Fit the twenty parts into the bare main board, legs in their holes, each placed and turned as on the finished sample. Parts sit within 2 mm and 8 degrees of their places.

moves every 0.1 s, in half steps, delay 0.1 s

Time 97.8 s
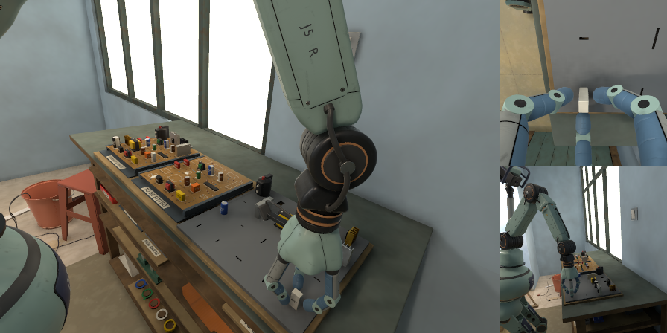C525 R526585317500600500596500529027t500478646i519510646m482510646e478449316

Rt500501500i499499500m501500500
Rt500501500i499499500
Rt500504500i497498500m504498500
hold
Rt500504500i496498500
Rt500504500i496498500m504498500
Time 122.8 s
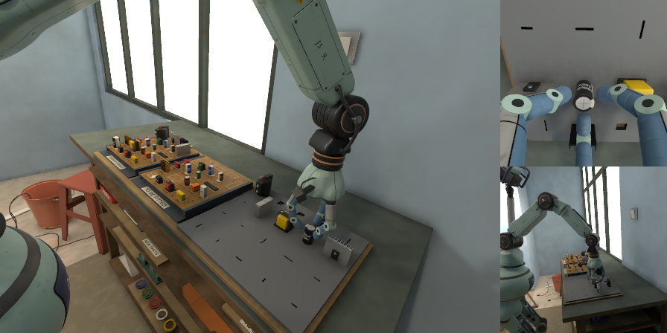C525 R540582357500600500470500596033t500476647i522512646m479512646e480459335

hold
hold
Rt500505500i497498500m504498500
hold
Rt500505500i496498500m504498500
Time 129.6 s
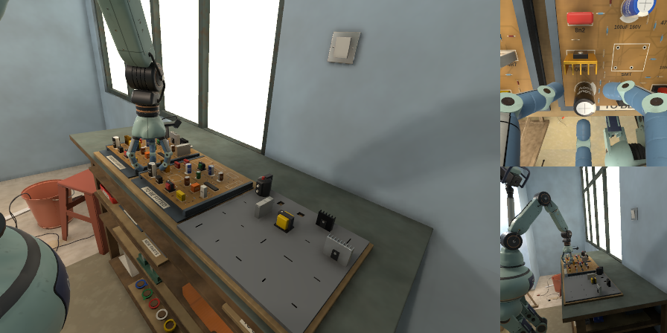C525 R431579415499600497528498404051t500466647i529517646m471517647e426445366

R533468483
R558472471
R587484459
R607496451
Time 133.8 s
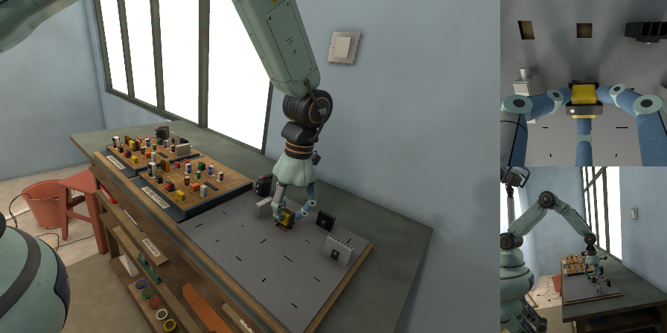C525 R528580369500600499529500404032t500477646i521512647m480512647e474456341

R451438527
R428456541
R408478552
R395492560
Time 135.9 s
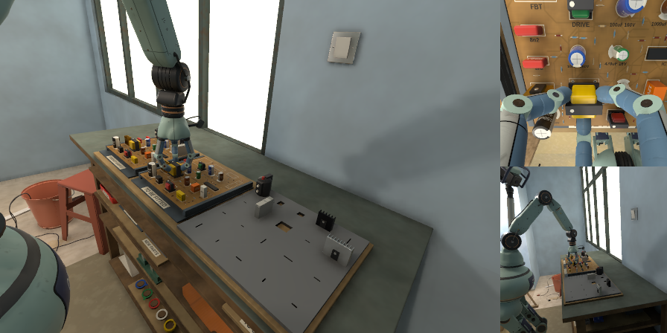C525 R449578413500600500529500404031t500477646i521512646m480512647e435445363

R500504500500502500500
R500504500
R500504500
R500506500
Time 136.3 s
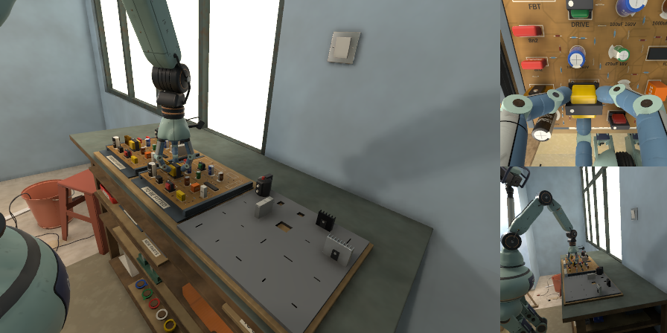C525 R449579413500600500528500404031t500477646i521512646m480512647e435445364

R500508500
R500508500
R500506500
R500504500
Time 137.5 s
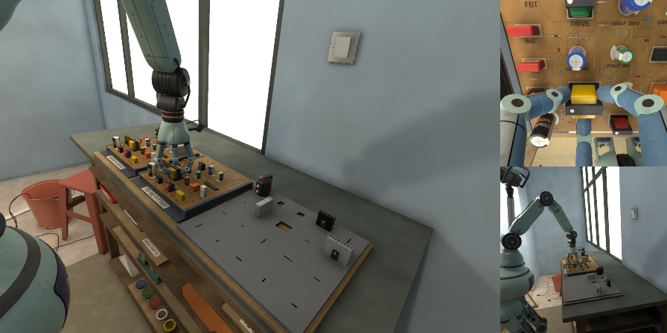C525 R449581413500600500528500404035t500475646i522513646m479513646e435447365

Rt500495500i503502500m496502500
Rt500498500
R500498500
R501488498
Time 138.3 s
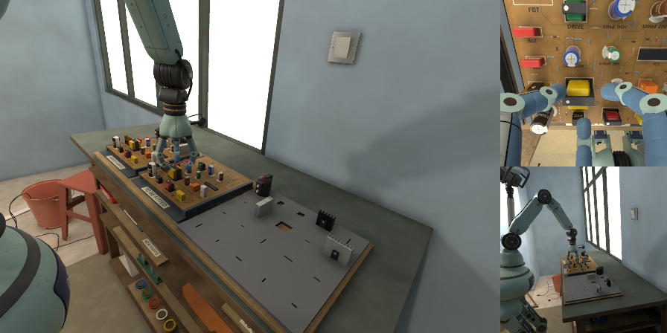C525 R452575412500600500530501405046t500469647i527515646m474516646e435444362

R592490455503480502500
R607498446502476504500
R615500439503474502500
R619500440503472502500
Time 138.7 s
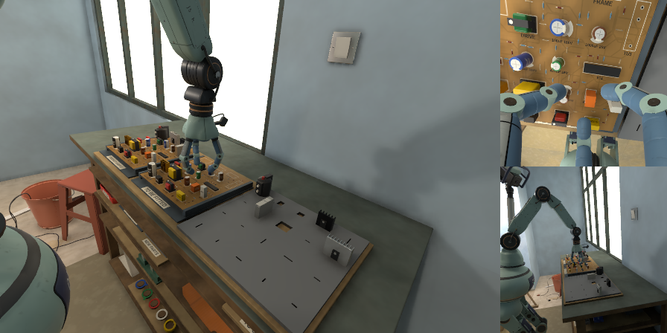C525 R472572402497600502544504410046t500469647i527516646m474516646e444442354

R619500440503472502500
R619500440504472501500
R616502440504474501500
R606510445504476501500
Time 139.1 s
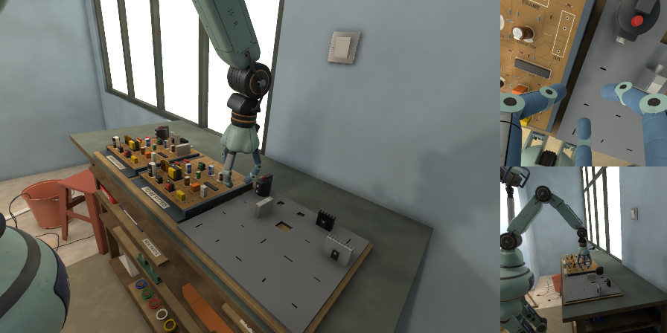C525 R498572388494600506561508421046t500469647i527516646m474516646e456444347

R590518454503478499500
R565524466500484500500
R539526480500492500500
R517516492501496498500
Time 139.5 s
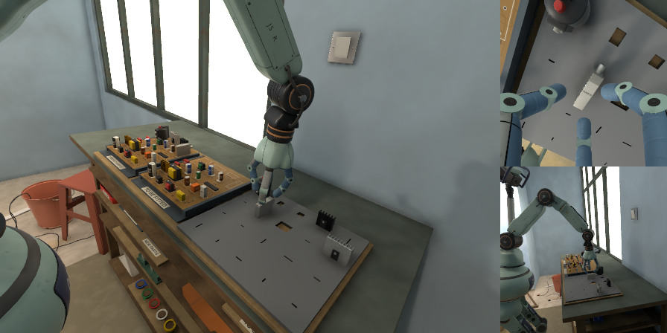C525 R516576379491599506571511431046t500469647i527516646m474516646e468451343

R504506498
hold
hold
R499510502t500505500i496498500m504497500
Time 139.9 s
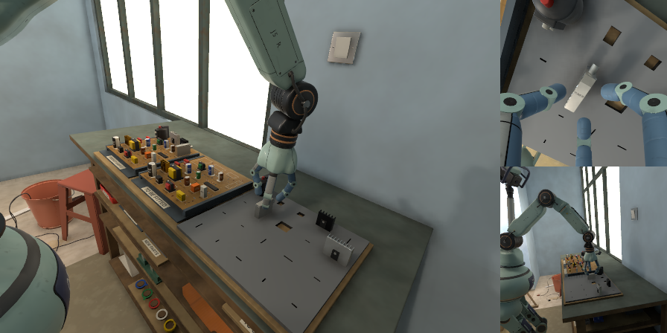C525 R517578379492599507572510432046t500469647i527516646m474516646e470453343

R500522500
R500526500t500501500i498499500m502499500
R502522501t500501500i498499500m502499500
R500512500t500502500
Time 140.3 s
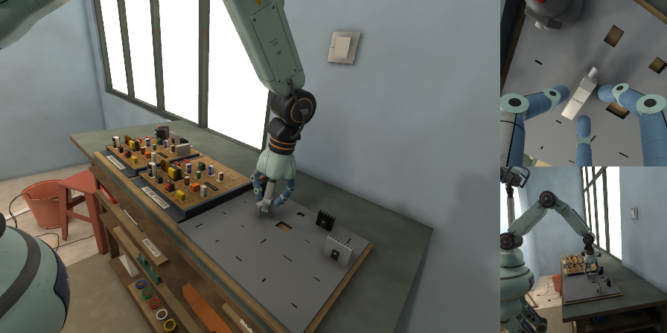C525 R517582379492599507572510432039t500473647i524514646m477514646e471455344

hold
Ri499499500m501499500
Rt500499500m499500500
Rt500505500i496498500m504498500
Ri496498500m504498500
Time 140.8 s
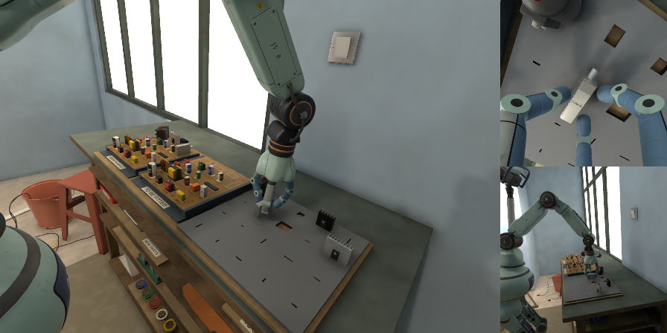C525 R517583379492599507572510432035t500475647i522513646m478513646e472456344

Ri496498500
Rt500505500i496498500m504498500
Rt500505500i496498500m504498500
Rt500505500i496497500m504498500
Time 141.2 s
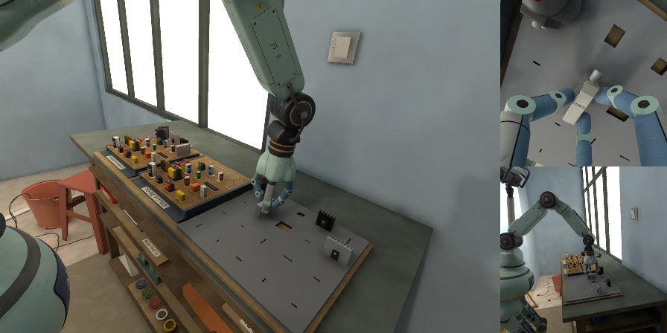C525 R517583379492599507572510432025t500480647i518511646m482511646e472456344

Rt500499500i496497500m500499500
Ri496497500
Ri495496499
Ri495496500
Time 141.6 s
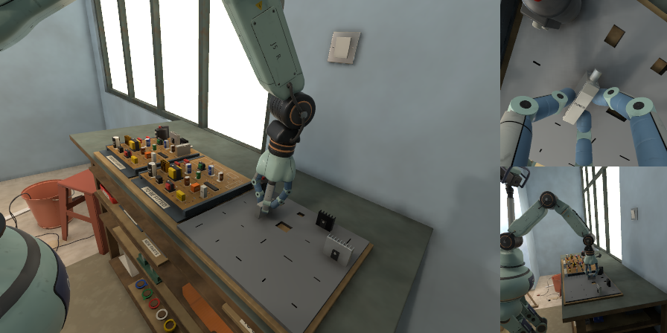C525 R517583379492599507572510432022t500480647i515509647m483510647e472456344

Rt500503499i498498499m502499499
Rt500507497i496497497m506497497
R499498502
R499488502i496496497
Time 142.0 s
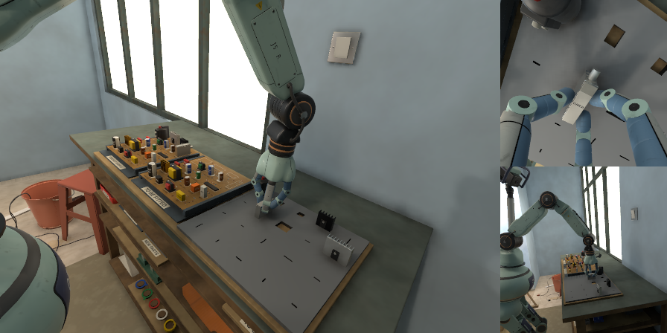C525 R517583379492599507572510432019t500480647i512508647m485509646e472456344

R497472505i497495498m502497499
R489446517m501497500
R480428530
R465430549
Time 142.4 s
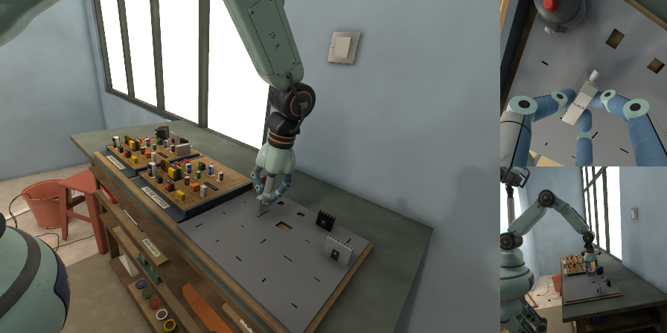C525 R516577381492599507572510432016t500481646i511508646m487509645e469452344

R453446565
R445474576
R442504581
R449536574
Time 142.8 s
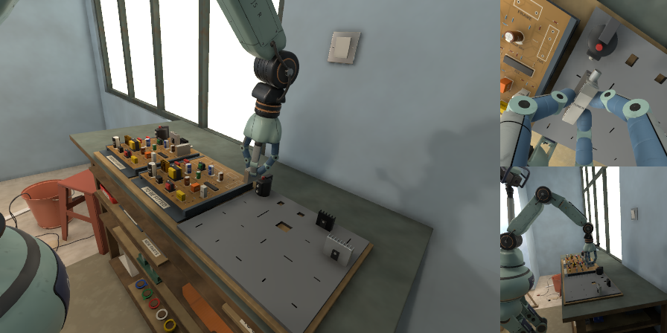C525 R506565394493600507572510432016t500481646i511508646m487509646e460446347

R459556559i498494498m501496499
R472552539
R483534522
R491516511
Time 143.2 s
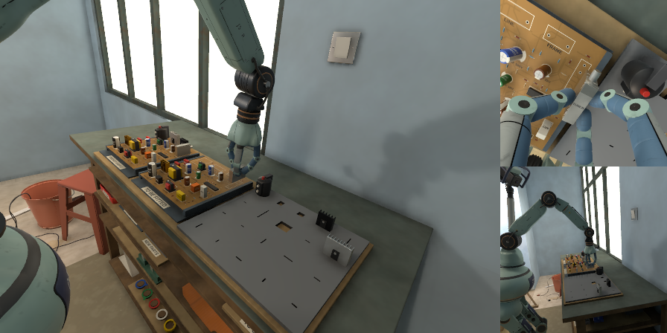C525 R497575407492600506572510432016t500481647i511508646m487508646e459452356

R498504503
hold
hold
R500502500497502501500
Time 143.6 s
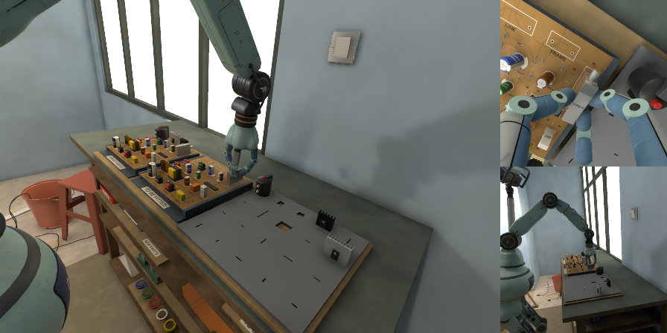C525 R496577408492599507572510432016t500481647i511507646m487508646e459454357

R498504503492502497500
R497506505491502496500
R498506503
R500506500498500499500
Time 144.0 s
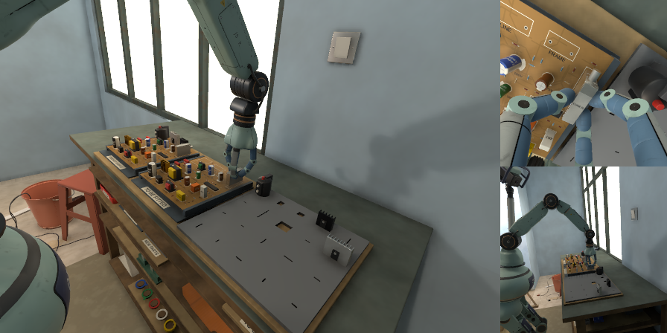C525 R495578409494600502571506430016t500481647i511507646m487508646e458455359

R501506498
R500506500
R500508500
hold
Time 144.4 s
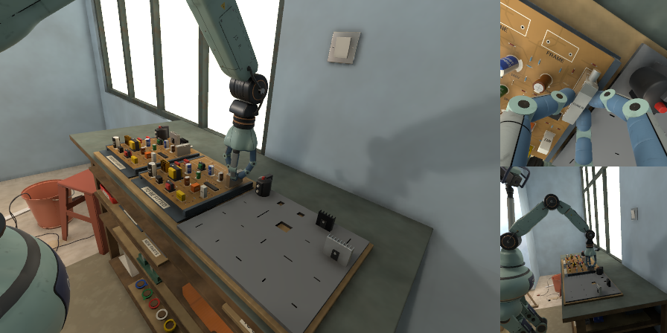C525 R495579409494600502572505430016t500481647i511507646m487508646e459456360

R500502500
hold
Ri498495498m500496499
hold
Rt500503499i499498499m500498500
Rt500501500i500500501m500501500
Rt500498500i502501500m498501500
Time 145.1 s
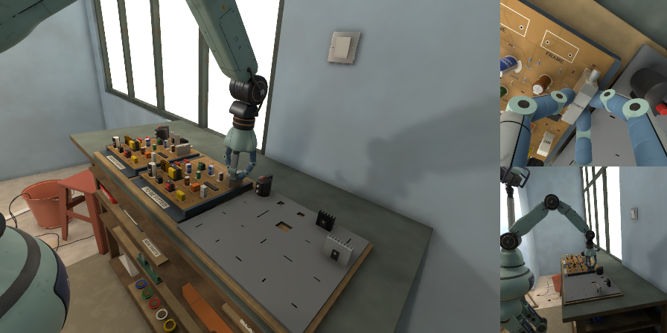C525 R495580409494600502572505430017t500480647i511508646m486508646e459456360

Rt500496500i504502500m496502500
Rt500489499i513507499m490505500
Rt500487500i517508500m487507501
Rt500492500i513506501
Ri507503501
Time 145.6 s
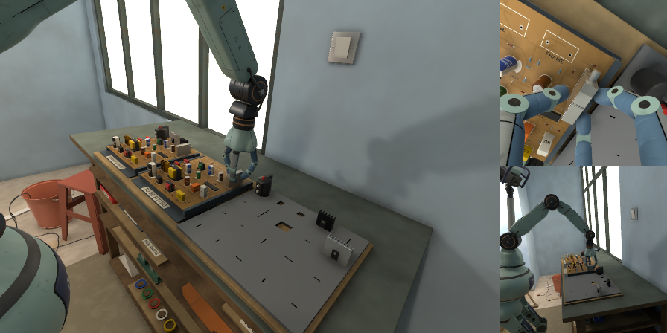C525 R495580409494600502572505430037t500470647i521513646m479512646e459456360

hold
hold
R502494501
R503482499500498500500
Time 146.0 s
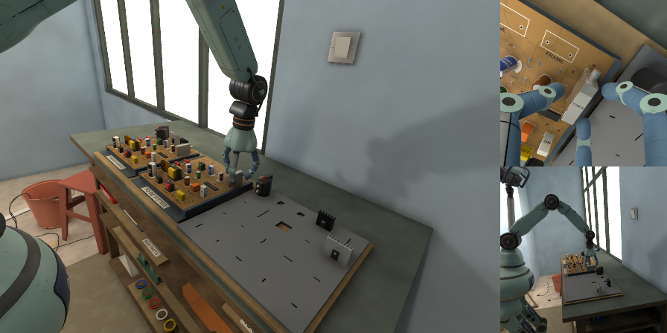C525 R495580409494600502572505430048t500467647i528516647m473516647e459456360

R513466492498490499500
R529450481498478499500
R551454469499462502500
R574474458498444503500
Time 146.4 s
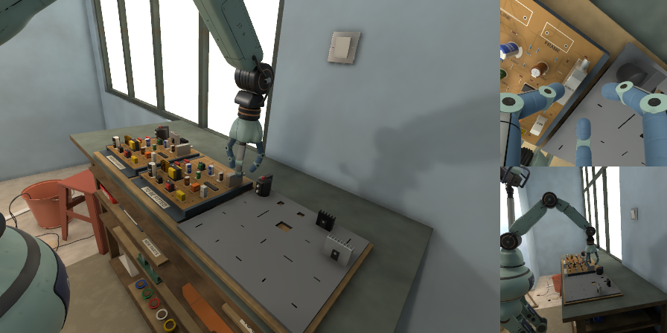C525 R500571406495600500580504440048t500467647i528516647m473516647e458453357

R592490448498432503500
R602498443499424504500
R605500440498422506500
R606500438498420506500
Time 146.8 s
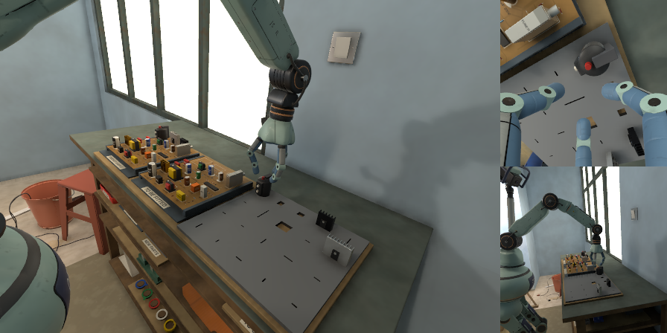C525 R520569394492600496599508487048t500467647i528516647m472516647e467457352

R603502439500420507500
R602504440500422507500
R597514444500426507500
R585532451501434506500
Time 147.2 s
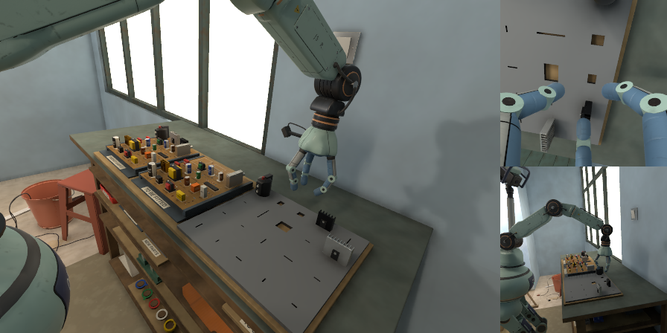C525 R543569381489599491589513544048t500467647i528516647m472516647e479468347

R566540462501450506500
R542536477501468503500
R522526485500482500500
R508510496500494500500
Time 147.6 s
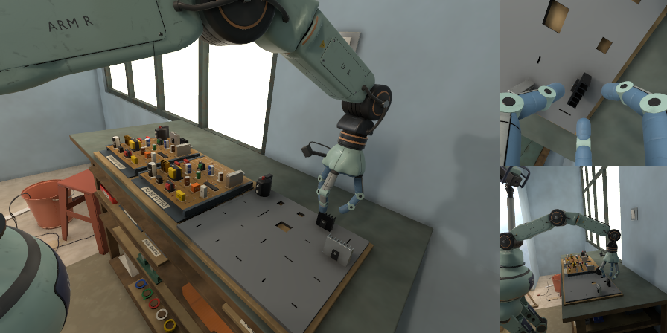C525 R555577373489599488569516571048t500467647i528516647m472516647e489483344

hold
hold
R499512502t500505500i497498500m503498500
R499524502t500502499i498499499m502499499
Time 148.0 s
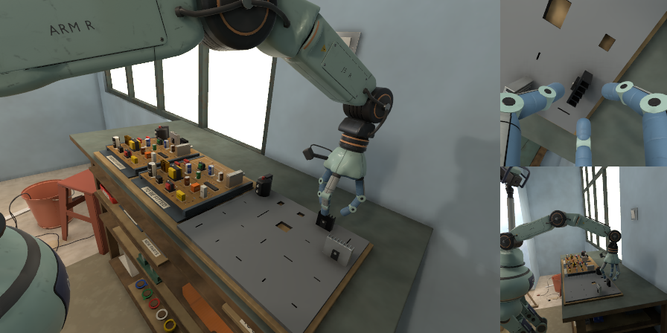C525 R556578373489599488568516571048t500467647i528516647m472516647e489485344

R500526500t500504500i497498500m503498500
R500520500t500502499i498499499
Rt500499500i500500501m499500500
Rt500501500i498499500m502499500
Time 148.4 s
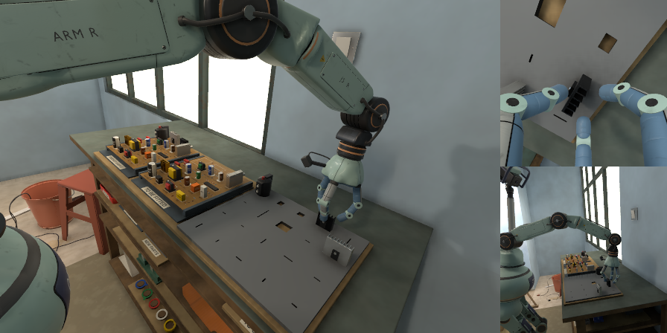C525 R555583373489599488568516571041t500472646i525514646m475514646e490488345

R500500500i500500501m501500500
Rt500501500m501500500
Rt500504500i496497500m504498500
Rt500504500i495497499
Rt500504500i495497499
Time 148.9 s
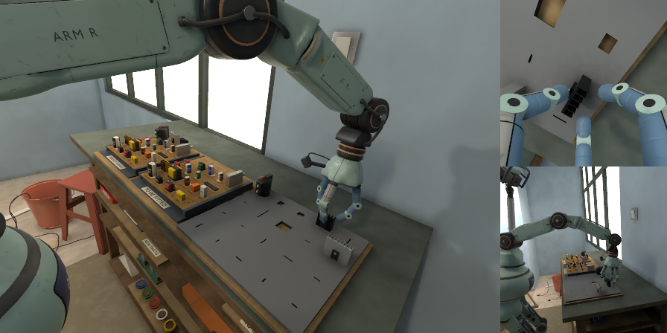C525 R555583373489599488568516571037t500474646i523513647m477513646e490488345

Rt500504500i495497500m504498500
Rt500504500i496498500m504498500
Rt500504500i496498500m504498500
Rt500504500i495498500m504497500
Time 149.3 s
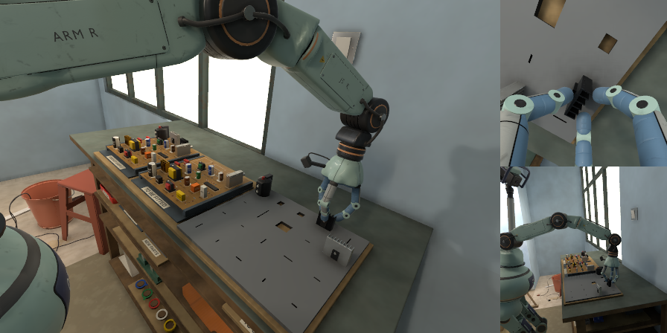C525 R555583373489599488568516571026t500479646i517510647m482511646e490488345

Rt500504500i496498500m504497500
Rt500505500i496497500m504497500
Rt500499500i500499500m504497500
Rt500499500m505497500
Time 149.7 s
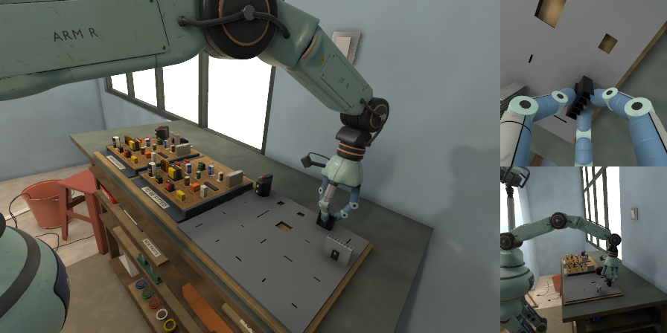C525 R555583373489599488568516571019t500481647i514509647m485509647e490488345

Rm505497499
Rm505497499
Rm505496499
Rm505497500
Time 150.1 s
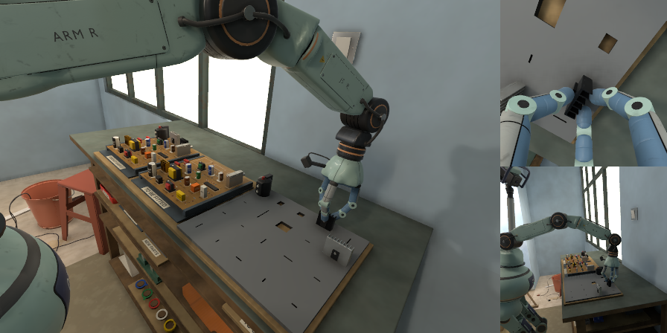C525 R555583373489599488568516571017t500479647i514508647m490507647e490488345

Rm505496499
Rt500504498i497499499m502498498
Rt500507497i493496497m505496496
R500498500
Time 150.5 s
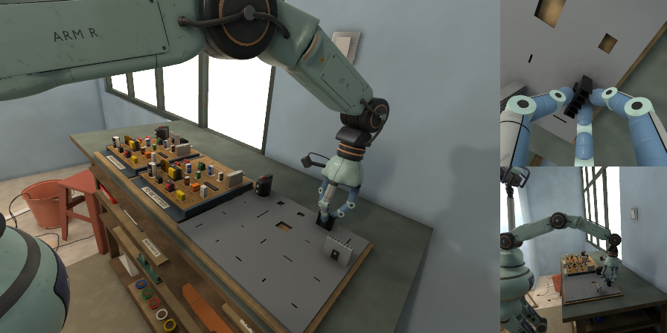C525 R555583373489599488568516571015t500479647i513508647m492506647e490488345

R499488502
R495472504i498498499m504495497
R483446515i499498499
R467424528
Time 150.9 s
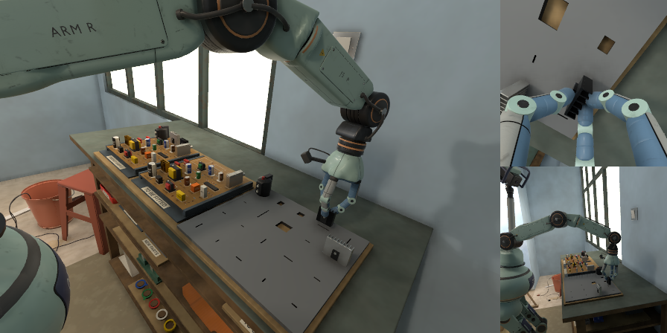C525 R555579374489599488568516571011t500480647i510506645m494506646e489486345

R447420547
R431430560
R419456571
R414478575
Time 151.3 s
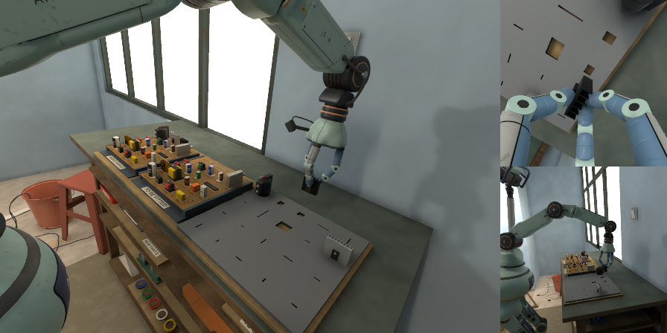C525 R542563385489599488568516571011t500480647i510506645m494506646e481471348

R410492577t500506498i500498500m502494498
R412498576
R413500577
R413500577
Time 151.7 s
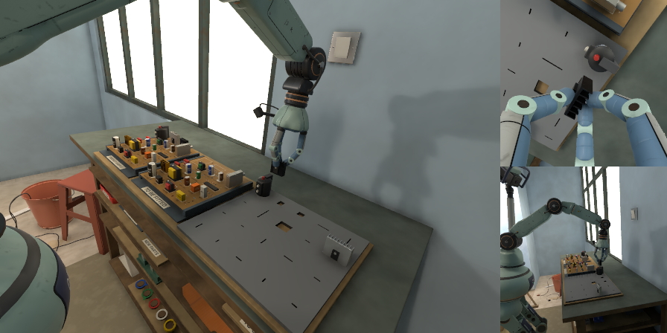C525 R523561402489599488568516571011t500480647i510506645m493506646e471464355

R414500575
R415502574
R420514570
R431530560
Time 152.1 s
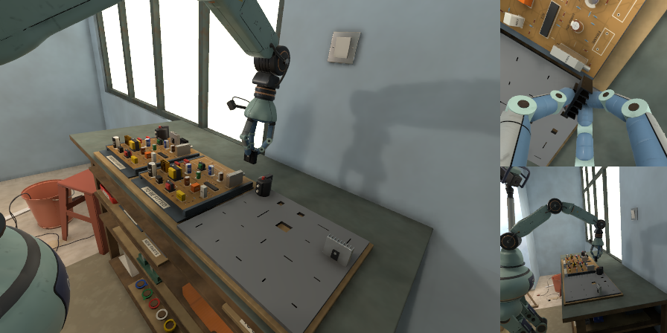C525 R504562418489599488568516571011t500480647i510506646m493506646e462463363

R449552545
R467566528
R483556515
R497536505
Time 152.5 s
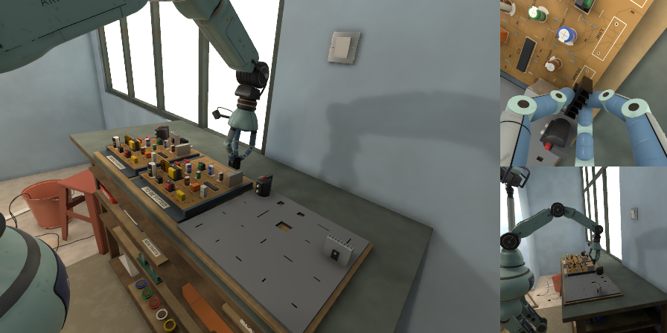C525 R494574427489599488568517571011t500480647i510506646m493506646e458468371

R500518500
hold
hold
hold
R498500499504500498500
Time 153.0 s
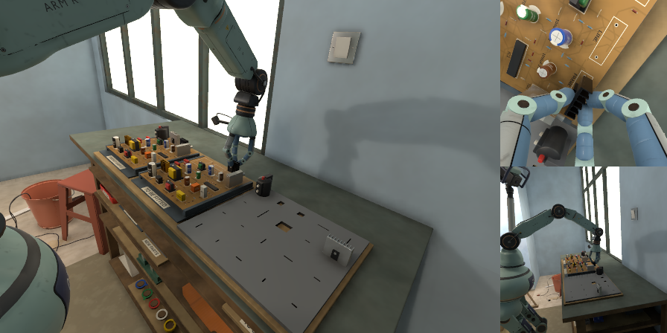C525 R494577427489599488568516571011t500480647i510506646m493506646e458471372

R496502495509500497500t500507497i501498499m502494498
R496502492511500495500
R499506494
R500506500
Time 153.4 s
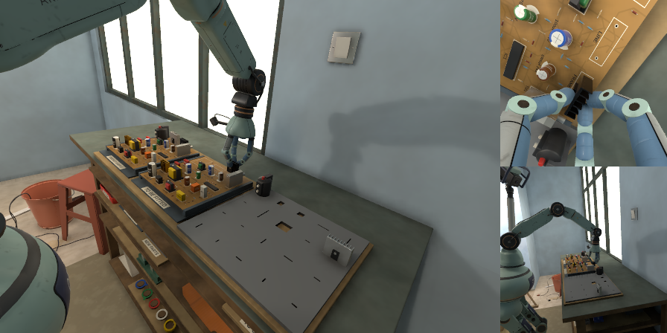C525 R493577426491599493569511572011t500480647i510506645m493506646e458467370

R500508500
R500508500
R500508500
hold
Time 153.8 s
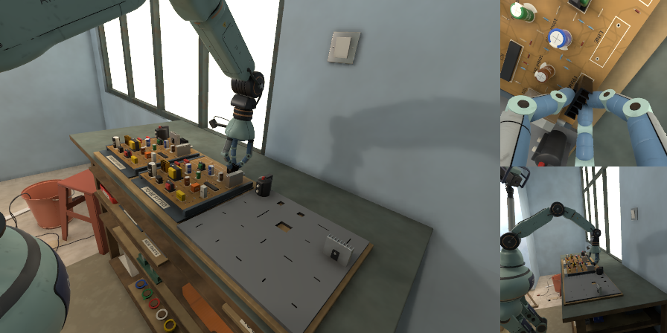C525 R493579426492599494569510572012t500480647i511506645m493506646e458468370

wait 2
Rt500503499i501499500m501497499
Rt500499500i500499500m501500500
Rt500498500i502501500m498501500
Rt500496500i504502500m496502500
Rt500490500i510506501m484508500
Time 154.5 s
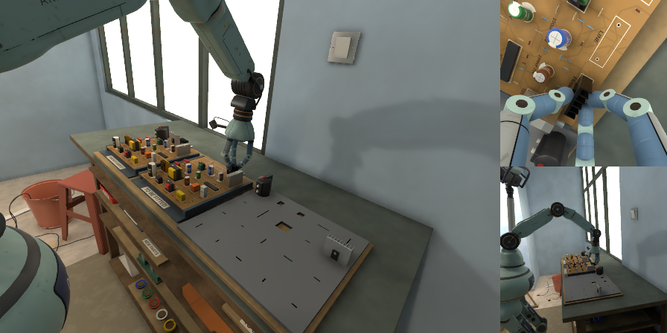C525 R493580426492599494569510572014t500478647i511507645m493507646e458468370

Rt500489499i512507501m482509500
Rt500495499i510506501m485506500
Rt500501500
Ri503502500
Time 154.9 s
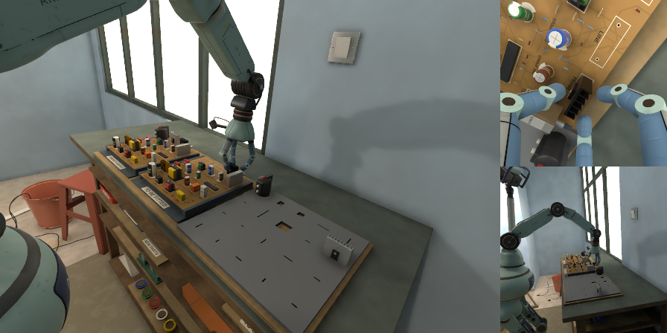C525 R493580426492599494569510572041t500469646i523513646m476514646e458468370

Ri502501500
R501494498
R502482497i501500501
R510466488
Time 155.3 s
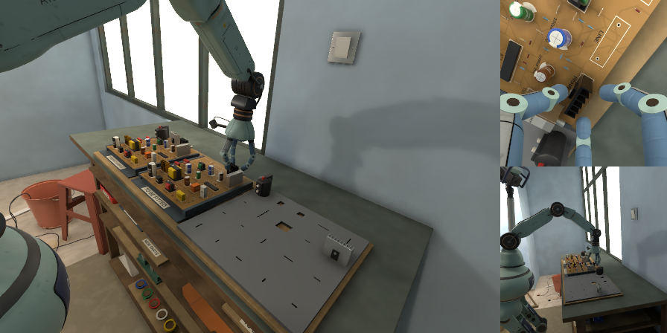C525 R493579426492599494569510572042t500471647i525515646m474515646e458468370

R522452471
R539454449
R555472428
R567488413
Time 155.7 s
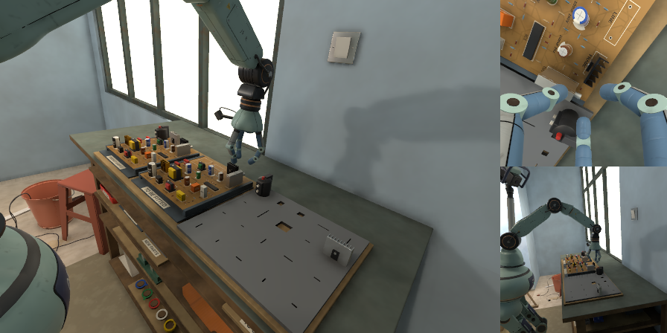C525 R499570418492599494569510572043t500471647i526515647m474515646e458461365

R573496404
R575500401
R575500401498500499500
R575500401
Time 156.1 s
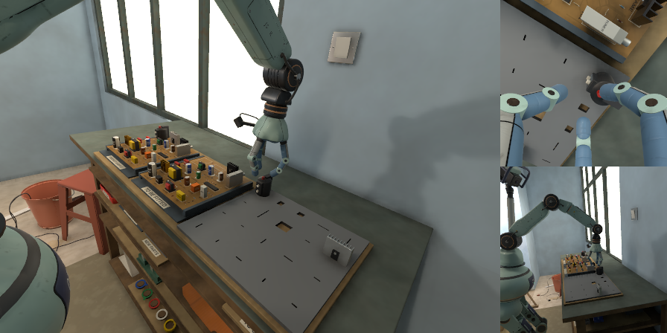C525 R516569397491599494569510572043t500471647i525515647m474515646e465457355

R574500403
R575500401
R577500402497498498500
R574500403
